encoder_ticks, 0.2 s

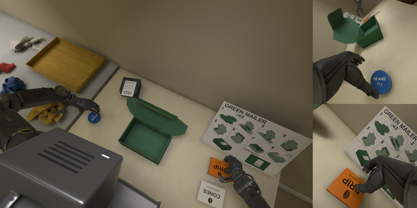R joints 63 78 -109 103 25 -14 64, 427 -364 102, 0 9 -100, 98 21 2, 40, tips 13 13 104, 17 66 105, 4 66 105, -11 66 102, -23 68 92. L joints 20 86 -66 88 145 -40 -108, 336 432 103, 2 -3 -100, -42 91 -4, 81, tips 12 11 103, 18 -89 104, 3 -89 105, -10 -90 102, -24 -88 85. Torso joints 848. Base. Camera 141 -112 1036, 41 22 -89, 48 -88 1
2764,2939,804,3223,2337,1892,2776,40,13,13,104,17,66,105,4,66,105,-11,66,102,-23,68,92,2279,3023,1298,3055,3701,1592,823,81,12,11,103,18,-89,104,3,-89,105,-10,-90,102,-24,-88,85,848,0,0,2048

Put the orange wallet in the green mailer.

2764,2939,803,3222,2338,1892,2776,56,13,2,105,17,80,104,3,74,106,-11,69,103,-23,69,92,2279,3023,1298,3055,3701,1591,823,81,12,11,103,18,-88,104,3,-89,105,-10,-90,102,-23,-89,86,848,0,0,2048
